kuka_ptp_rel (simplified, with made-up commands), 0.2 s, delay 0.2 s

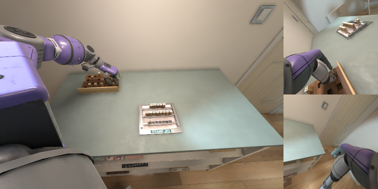R joints 18 121 17 131 86 -53 59, 441 -261 317, 0 0 -100, 100 0 0, 96, tips 15 -12 123, 21 106 124, 4 106 125, -13 107 122. L joints 101 86 -109 61 152 -54 -95, 388 571 51, 1 0 -100, -76 65 0, 9, tips 15 -30 124, 15 -65 125, 6 -43 74, -10 -40 66. Torso joints 424. Base. Head 46 47. Camera 144 57 525, 47 49 -74, 72 -69 0

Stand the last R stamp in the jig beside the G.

L: PTP_REL {A1 -0.03, A2 0.01, A3 0.00, A4 -0.04, A5 0.05, A6 -0.03, A7 -0.06}
L: GRIP(1.3)
L: SET_thumb({thumb_x 0.1, thumb_y -0.6, thumb_z -0.9})
L: SET_index({index_x 0.2, index_y 1.9, index_z -0.9})
